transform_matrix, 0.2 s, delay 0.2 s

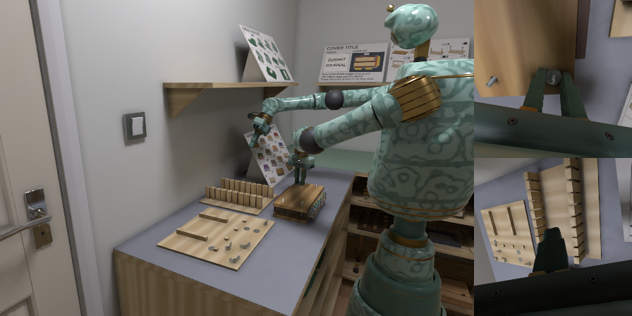R 660 -28 230, 23 50 -84, 14 -87 -48, 0. L 439 -83 75, 1 0 -100, 97 -22 1, 20. Base. Camera 42 1115 507, 50 -83 -25, -85 -52 0
right matrix: 0.964 0.139 0.227 0.660 0.008 -0.868 0.496 -0.028 0.266 -0.477 -0.838 0.230; gripper: 0.000
left matrix: 0.225 0.974 0.009 0.439 0.974 -0.225 -0.004 -0.083 -0.002 0.009 -1.000 0.075; gripper: 0.020
base: 0.000 0.000 0.000

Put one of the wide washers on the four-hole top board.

right matrix: 0.964 0.138 0.229 0.660 0.007 -0.869 0.495 -0.028 0.267 -0.475 -0.838 0.230
left matrix: 0.225 0.974 0.011 0.440 0.974 -0.225 -0.005 -0.082 -0.003 0.012 -1.000 0.084; gripper: 0.035
